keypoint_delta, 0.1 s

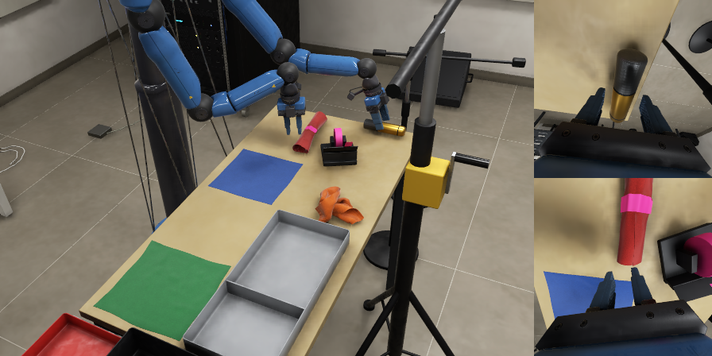R 36 1069 1691, 6 100 -4, 99 -7 -13, 30. L 376 1122 1800, 30 94 -15, 47 -1 88, 62. Base. Camera 1165, -4 60 80, 100 6 0

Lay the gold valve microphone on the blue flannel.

R500500500 L503511499501501499501501499
